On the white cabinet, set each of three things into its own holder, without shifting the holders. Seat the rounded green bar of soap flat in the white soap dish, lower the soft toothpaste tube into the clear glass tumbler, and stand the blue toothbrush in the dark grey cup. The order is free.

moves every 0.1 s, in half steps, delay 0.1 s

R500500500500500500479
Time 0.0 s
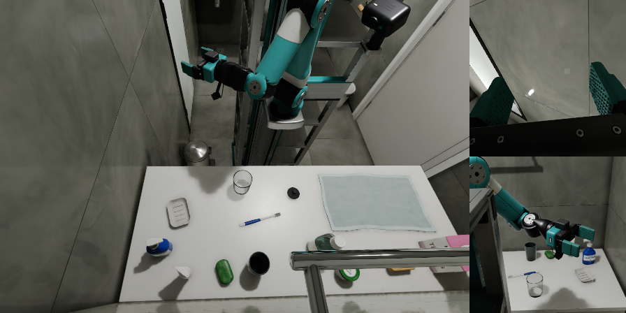C559 R470614418416507554445497416094e553562407

R502506489497500498500
R505518475491502492500
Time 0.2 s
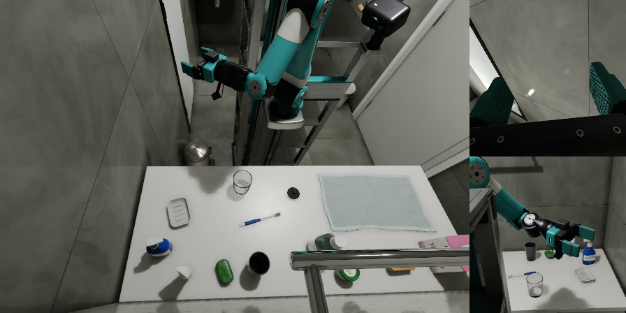C559 R470614418416507554445496416094e553562407

R508532452483504486500
R510546432477504480500
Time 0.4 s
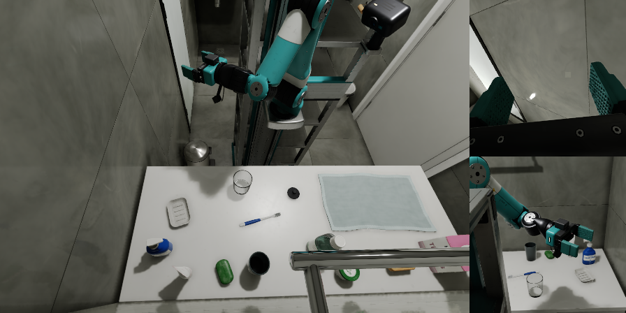C559 R471616415417513555444495417094e553562407

R513554417474504478500
R515556414472504477500
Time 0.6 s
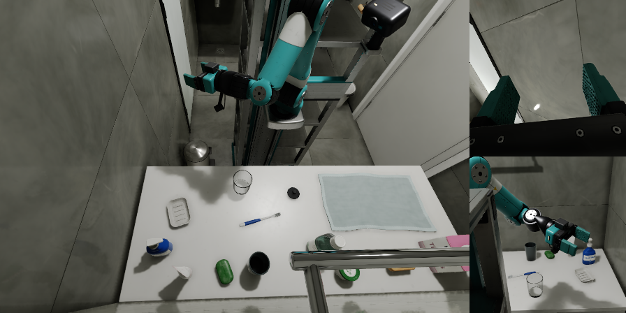C559 R472622406420524554442492419073e553563404

R514556411471504475500
R514554411471504475500
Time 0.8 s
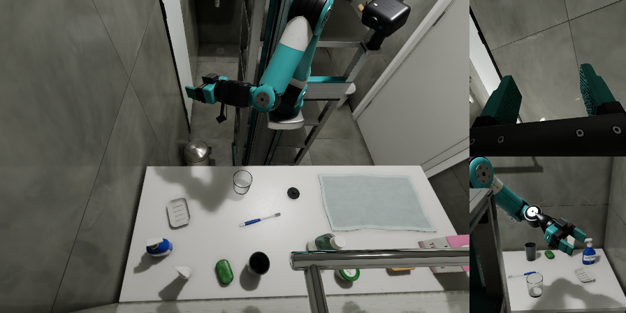C559 R474628397423537553440488421073e552564400

R513554412472504474500
R515554414472504474500
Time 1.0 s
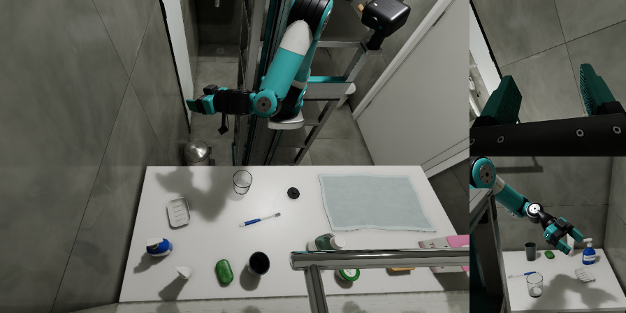C559 R476634387428549549438486423073e552565397

R514554411471504475500
R514552411471504475500
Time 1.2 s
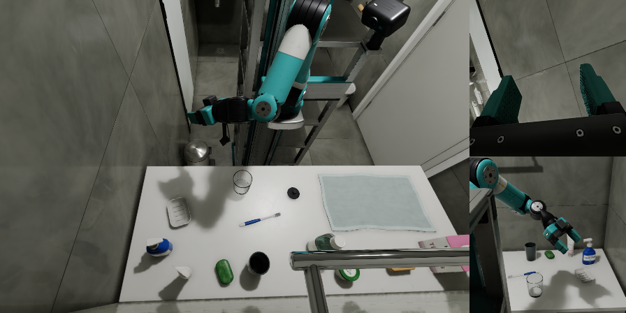C559 R477640377434561545435484426073e551566394

R515550414472504477500
R516550412472504477500
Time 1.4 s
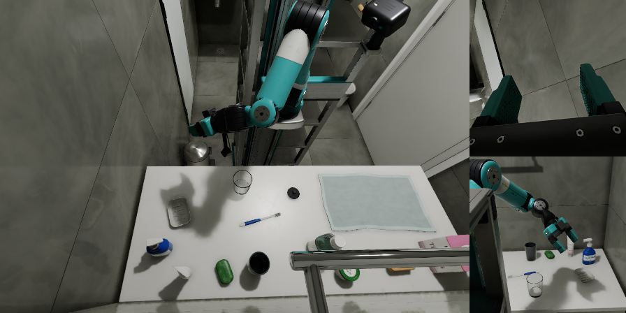C559 R479645368441571539432482429073e549568390

R515552409471504475500
R514552411471504475500
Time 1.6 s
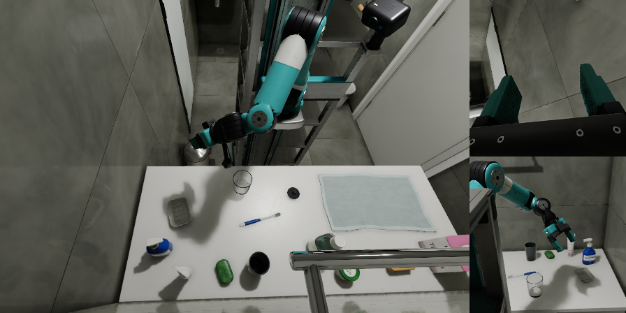C559 R481651358448579532429481432073e547569387

R515552409471504475500
R515552409471506475500
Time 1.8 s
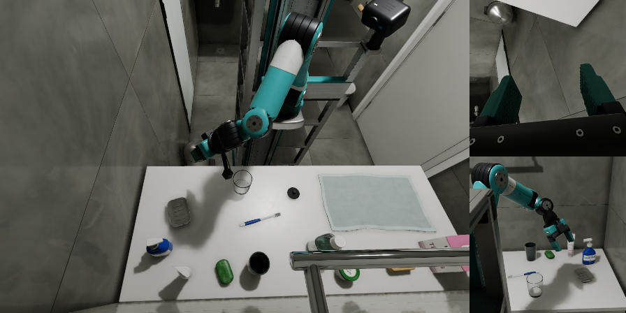C559 R482657348456587524426481435073e545571384

R516548412471506475500
R514548411471504475500
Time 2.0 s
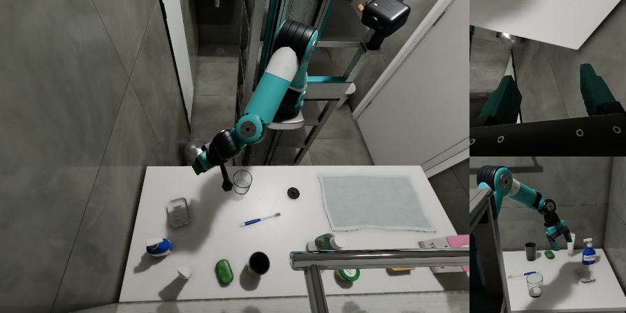C559 R484662338465592516423481439073e543574380

R515550409471504475500
R515552409468504476500
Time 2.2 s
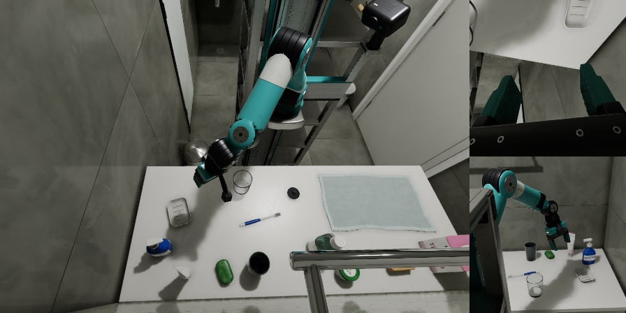C559 R486667328473596507421482442073e540577377

R517552407468504476500
R514548411471506475500
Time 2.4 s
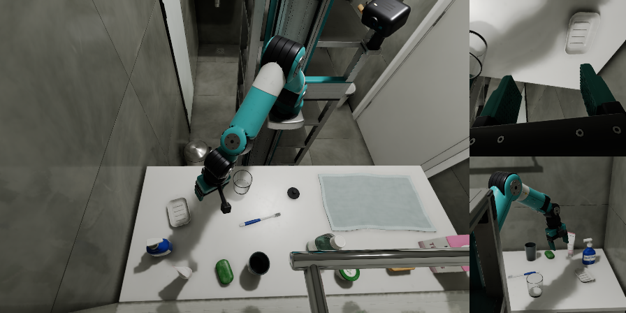C559 R488673318482598496418483445073e536580374

R517550407469506474500
R514550411469504474500
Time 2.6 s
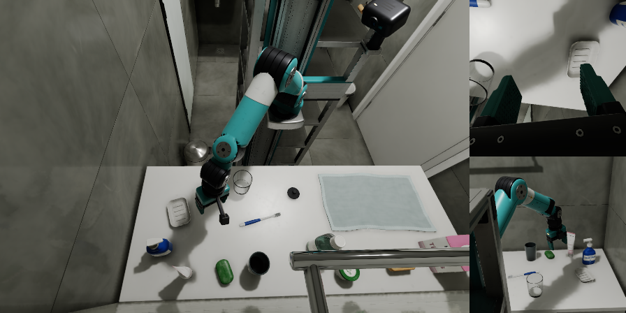C559 R490678308491599486415485449073e532585370

R514550411470504477500
R516550412470506477500
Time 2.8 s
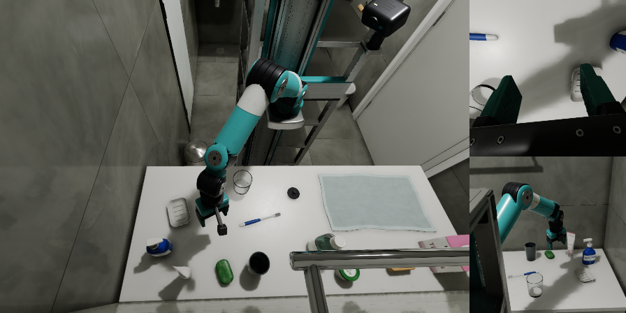C559 R491684298500597476414488451073e527591367

R516552412469506474500
R512554414469506474500
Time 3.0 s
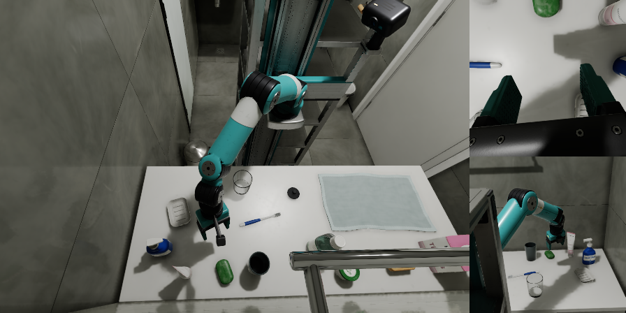C559 R494689289508594465412490454073e524598363

R515556414471506475500
R517558417471506475500
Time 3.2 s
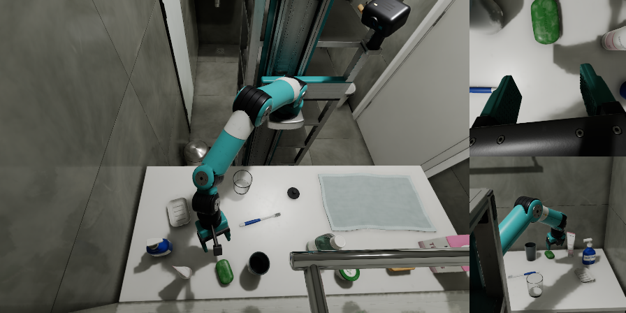C559 R495695280516588456410494457073e520607359

R514552432473504479500
R510542453478504485500
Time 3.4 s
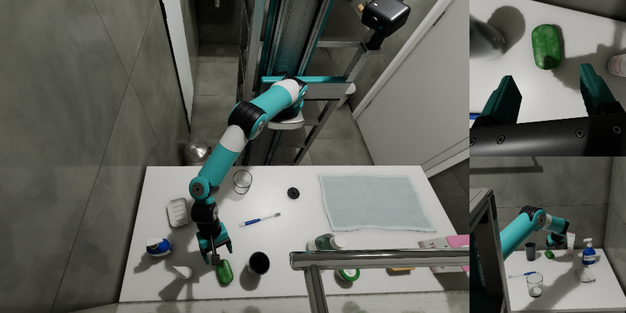C559 R497702271522582447409498459073e516618355

R506526473485504490500
R502512489
